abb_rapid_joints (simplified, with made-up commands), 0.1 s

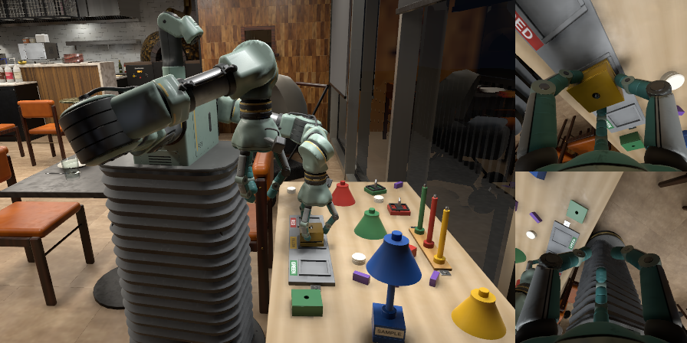R joints 127 73 -103 120 -117 131 -7, 354 -380 288, 0 0 -100, -99 -13 0, 33, tips 0 -25 147, 21 13 147, -21 12 147. L joints 76 1 -86 87 -143 115 55, 448 -82 55, -1 2 -100, 99 13 0, 56, tips 0 31 145, 34 -19 147, -35 -19 148. Torso joints 332. Base. Camera 503 -1041 559, -21 92 -32, 98 21 -3
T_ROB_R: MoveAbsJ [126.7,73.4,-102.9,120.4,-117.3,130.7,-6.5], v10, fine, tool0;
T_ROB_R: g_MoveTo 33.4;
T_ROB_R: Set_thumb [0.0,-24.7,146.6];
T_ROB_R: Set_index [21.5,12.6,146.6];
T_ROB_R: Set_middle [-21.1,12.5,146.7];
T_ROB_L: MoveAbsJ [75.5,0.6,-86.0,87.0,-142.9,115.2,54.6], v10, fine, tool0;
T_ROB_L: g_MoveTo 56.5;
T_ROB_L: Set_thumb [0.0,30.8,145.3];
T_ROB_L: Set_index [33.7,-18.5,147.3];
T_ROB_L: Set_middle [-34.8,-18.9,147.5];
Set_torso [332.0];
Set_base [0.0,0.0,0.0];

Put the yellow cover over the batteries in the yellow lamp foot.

T_ROB_R: g_MoveTo 33.3;
T_ROB_R: Set_thumb [0.0,-25.4,146.7];
T_ROB_R: Set_index [21.4,12.5,146.6];
T_ROB_R: Set_middle [-21.0,12.4,146.7];
T_ROB_L: MoveAbsJ [74.5,1.4,-85.0,87.0,-142.3,114.3,54.0], v40, fine, tool0;
T_ROB_L: g_MoveTo 41.5;
T_ROB_L: Set_thumb [0.0,22.2,142.5];
T_ROB_L: Set_index [14.2,-11.1,141.5];
T_ROB_L: Set_middle [-14.7,-11.3,142.4];
